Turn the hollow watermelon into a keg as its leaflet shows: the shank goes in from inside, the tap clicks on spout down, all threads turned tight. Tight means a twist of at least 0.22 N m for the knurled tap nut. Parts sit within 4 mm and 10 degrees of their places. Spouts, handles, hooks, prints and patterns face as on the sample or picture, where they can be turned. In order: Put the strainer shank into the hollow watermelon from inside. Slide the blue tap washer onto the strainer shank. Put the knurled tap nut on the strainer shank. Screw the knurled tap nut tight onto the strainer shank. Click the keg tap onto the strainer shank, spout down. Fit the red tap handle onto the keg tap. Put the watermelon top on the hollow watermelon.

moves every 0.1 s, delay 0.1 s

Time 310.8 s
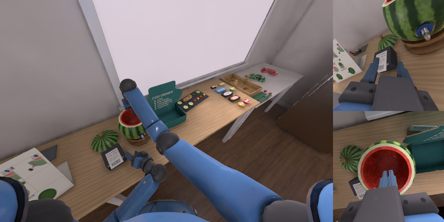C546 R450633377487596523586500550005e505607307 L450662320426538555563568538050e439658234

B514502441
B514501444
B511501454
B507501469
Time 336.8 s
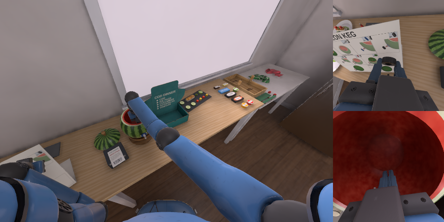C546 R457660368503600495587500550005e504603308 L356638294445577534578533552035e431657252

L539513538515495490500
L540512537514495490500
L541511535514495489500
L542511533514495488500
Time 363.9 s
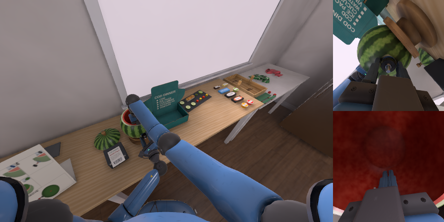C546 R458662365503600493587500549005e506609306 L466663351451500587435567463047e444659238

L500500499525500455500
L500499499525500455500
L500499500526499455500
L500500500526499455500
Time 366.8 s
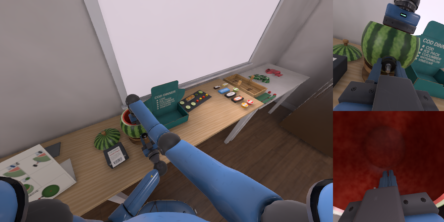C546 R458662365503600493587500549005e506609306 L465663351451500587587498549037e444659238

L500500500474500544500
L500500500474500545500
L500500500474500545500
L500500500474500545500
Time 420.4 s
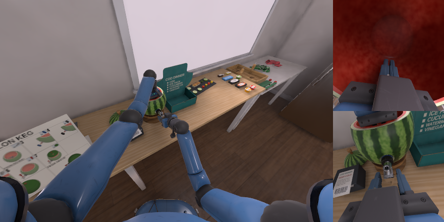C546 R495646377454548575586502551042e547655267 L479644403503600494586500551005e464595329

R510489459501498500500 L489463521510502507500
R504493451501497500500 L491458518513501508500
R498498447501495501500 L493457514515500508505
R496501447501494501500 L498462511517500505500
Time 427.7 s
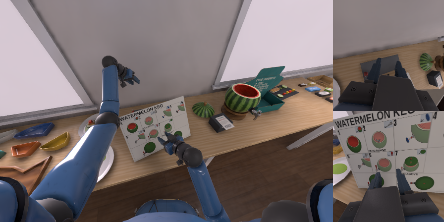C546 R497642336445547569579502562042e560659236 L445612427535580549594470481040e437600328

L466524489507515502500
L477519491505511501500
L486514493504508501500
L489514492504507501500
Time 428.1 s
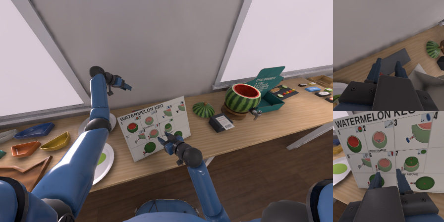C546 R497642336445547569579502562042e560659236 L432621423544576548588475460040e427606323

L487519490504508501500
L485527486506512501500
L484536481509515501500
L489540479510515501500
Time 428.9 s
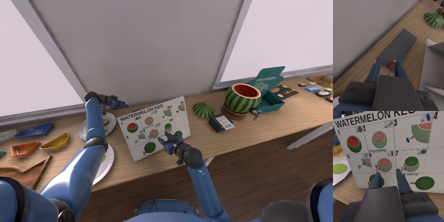C546 R497642336445547569579502562042e560659236 L425650407559566546566493425040e421624309

L510521486505508501500
L506511493503504500500
hold
hold
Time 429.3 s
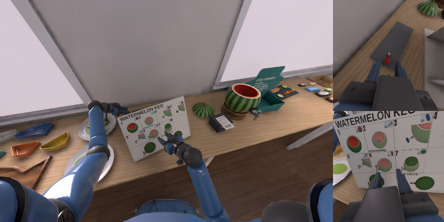C546 R497642336445547569579502562042e560659236 L428658402563564545558500419040e423632303

hold
L505503503
L510508507
L515514512
L518517514
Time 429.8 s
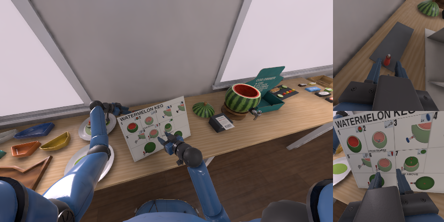C546 R497642336445547569579502562042e560659236 L431660404563564545558500419040e424631304

L516515511
L511511508
L506506504
hold
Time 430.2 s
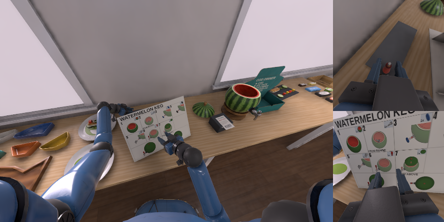C546 R497642336445547569579502562042e559659236 L437666409563564544558500419040e426629307

hold
L499499499500500501460
hold
L500500500500500500500
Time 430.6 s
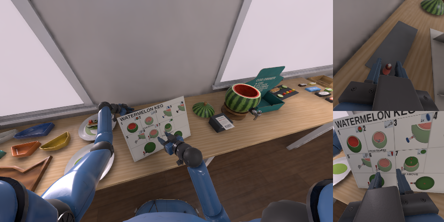C546 R497642336445547569579502562042e560659236 L438667409563564545558500419040e427629307

hold
hold
hold
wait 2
R496498500496499504500 L500490500
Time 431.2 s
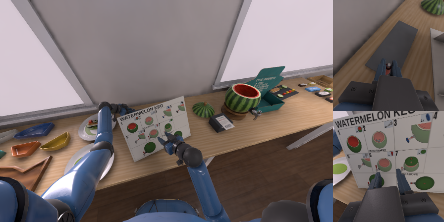C546 R497642336445547569579502562042e560659236 L438667409562564545558500419018e427629307

R492495501492499508500 L500480500
R490494501490498510500 L497473502503496499500
R488494500488497510500 L494470504506493498500
R488493500487497510500 L491476504509490498500
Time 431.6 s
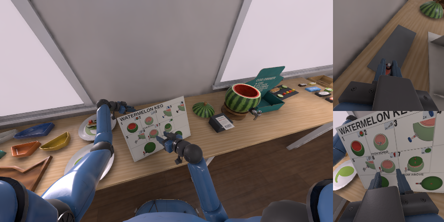C546 R494641336440547565577513562042e557659240 L437661409562564546559501419018e427630306

R487492500487496511500 L489482505511488497500
R488492500487495510500 L488486504511487495500
R488492500486495509500 L488487503510487495500
R488492500486495508500 L488487501510487494500
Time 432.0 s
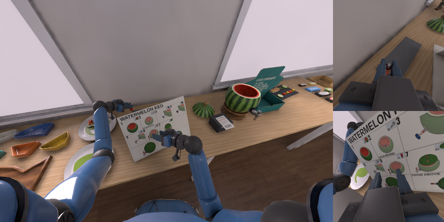C546 R488637336428548550569540561042e554659249 L432650412554552566573509433018e428637300

R488492499486494507500 L487486499510487494500
R488492499486493507500 L486486498509488493500
R489492498486493506500 L486486497509488492500
R489492498486493505500 L486486495509488492500
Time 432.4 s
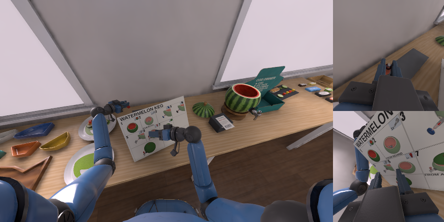C546 R483634336418548532557560555042e550657260 L426644411544537582586510450018e429643291

R490492498485492505500 L486485494510488492500
R491492498485491504500 L486485493509488491500
R491492497486491503500 L486485491509488490500
R492492497486491502500 L486486490509489490500
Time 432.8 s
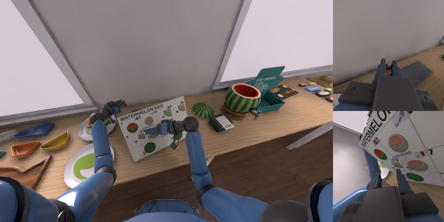C546 R478630335412547511546576546042e548654271 L420638409531520593595504468018e432648283

R493492497486491502500 L486487490508490491500
R494492497488492502500 L488488491507491492500
R495493497490493501500 L490490492506493493500
R498496498494496500500 L491491491506494493500
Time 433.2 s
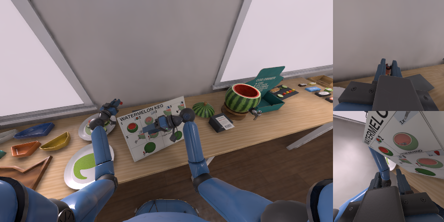C546 R475627334411544490538586535042e545650280 L414632405518504598598493483018e434652276

L489490490507493492500
L487489487508491490500
L486487484509491489500
L486487483509491489500
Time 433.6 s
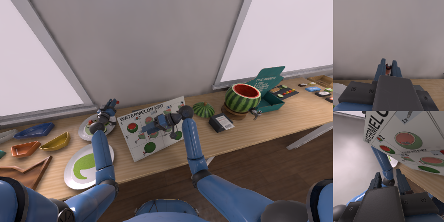C546 R474626334411543484537588532042e544649282 L409628400506493600598481493018e436654271

L486488482509491489500
L486488481509492489500
L486489480510492488500
L487489479510492488500
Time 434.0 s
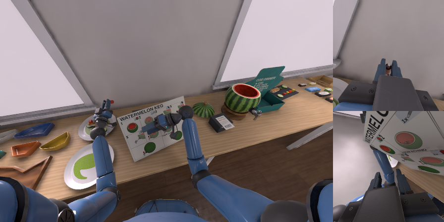C546 R474626334411543484537587532042e544649282 L403622392491479597594465502018e439656264

L487489478510493488500
L487489477510493488500
L488490476510493488500
L489491476510494488500
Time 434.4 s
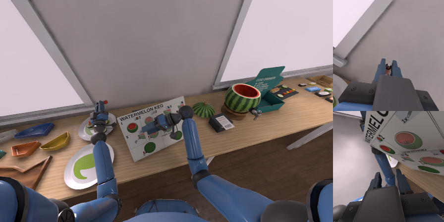C546 R474626334411543484537587532042e544649282 L396618382475468591585447505018e442658258

L490491475511494488500
L491491473511494488500
L492492473511495488500
L492493472511495488500
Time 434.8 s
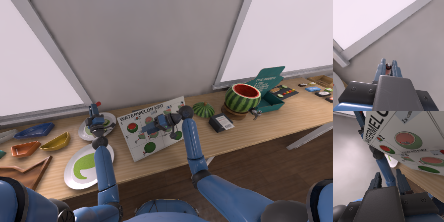C546 R474626334411543484537587532042e544649282 L392614371460461583573432503018e445659251

L493494471511496488500
L495495471511496488500
L496495470511497488500
L498496470512498487500
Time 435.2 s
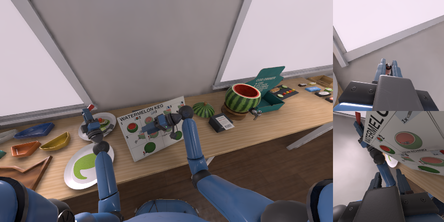C546 R474626334411543484537587532042e544649282 L389612358447457573559419495018e448659244

L500498469512498487500
L503499469511499487500
L506500469511500487500
L508502471510501488500
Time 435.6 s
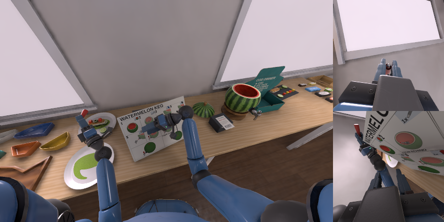C546 R474626334411543484537587532042e544649282 L388611344436457564541411481018e452659234

L509503475508502489500
L509502482506502492500
L508502488504502494500
L512504486504504492500
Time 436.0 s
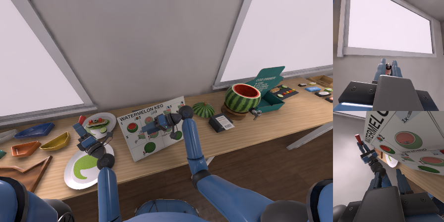C546 R474626334411543484537587532042e544649282 L392613333431460560526409469018e454657224

L518507481505507490500
L524508481505509489500
R500499499 L528509483504511488500
L531510487502512489500
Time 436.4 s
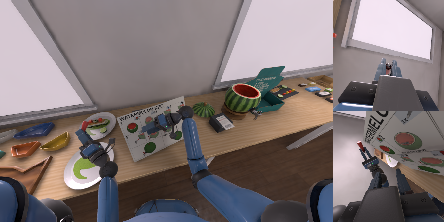C546 R474626334411543484537587532042e544649282 L400615326432466565508408461018e454653211

L532511492500513490500
L533512496500514491500
L534512498499515492500
L534512499498516493500
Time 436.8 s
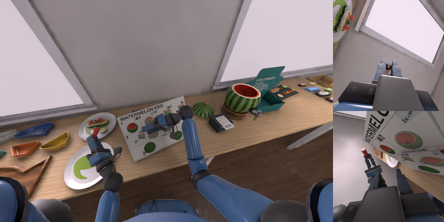C546 R474626334411543484537587532042e544649282 L414620322441476577485409460018e448647197

L535512501498516493500
L537512503498516494500
L538512505499516494500
L539512507499516494500
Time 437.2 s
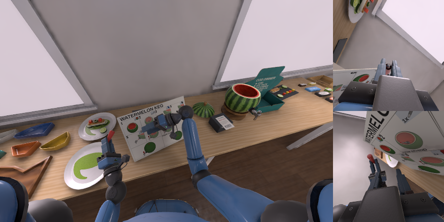C546 R474626334411543484537587532042e544649282 L430626322459484590467411469018e437642191

L540512508498516495500
L542512509499516495500
L542512509499515495500
L535510507499513496500
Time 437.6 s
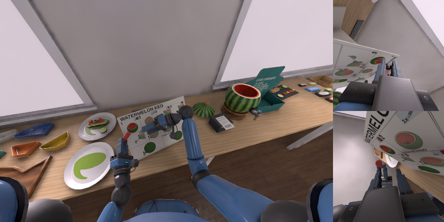C546 R474626334411543484537587532042e544649282 L448632325481488597453414480018e427642195

L525507505500509497500
L513503502500504498500
hold
hold
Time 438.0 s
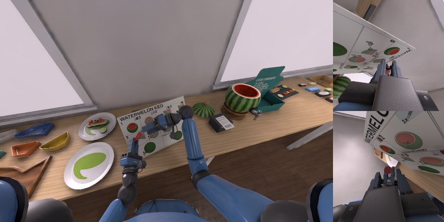C546 R474626334411543484537587532042e544649282 L460635327494489599447416487018e423644200

hold
hold
B502495495
B505485486
